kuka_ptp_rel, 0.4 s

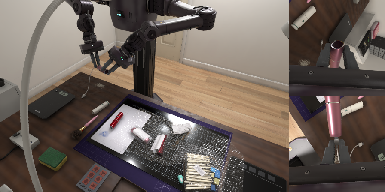R joints 106 16 -105 94 -61 10 -72, 502 57 209, 13 28 -95, 90 -44 0, 9. L joints 87 72 -94 117 -35 -1 -2, 546 157 230, 52 -56 -65, 47 -45 76, 26. Torso joints 699. Camera 1142 709 716, -68 -38 -63, -50 87 1

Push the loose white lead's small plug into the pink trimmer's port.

R: PTP_REL {A1 -0.17, A2 -0.41, A3 0.16, A4 -0.41, A5 0.21, A6 -0.36, A7 0.51}
R: GRIP(0.0)
L: GRIP(0.1)
